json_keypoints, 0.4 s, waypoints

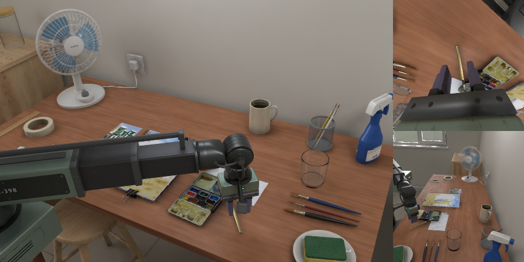R 412 -511 76, 0 0 -100, -65 76 0, 35. Camera -287 -833 839, 71 44 -56, 49 -87 -6
{"arm": {"points": [412.3, -510.9, 195.9, 430.3, -532.0, 76.0, 394.6, -489.8, 75.9]}}

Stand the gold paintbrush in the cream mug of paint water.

{"arm": {"points": [412.3, -510.9, 129.2, 430.5, -532.1, 9.2, 394.5, -489.6, 9.2]}}
